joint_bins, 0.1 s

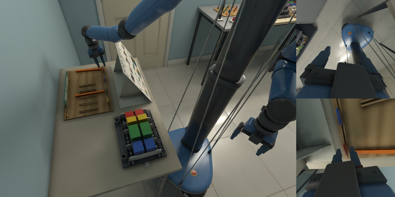R joints 82 38 40 0 -91 -137, 153 -715 66, -3 23 -97, 82 -55 -16, 29. L joints 6 -49 144 0 -96 -6, 150 223 153, 0 0 -100, 0 -100 0, 94. Torso joints 845. Base. Camera 645 98 762, -51 -41 -76, -65 76 3

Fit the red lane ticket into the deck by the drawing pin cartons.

128 131 118 128 135 128 79 129 128 128 128 128 127 255 128 128 128 128
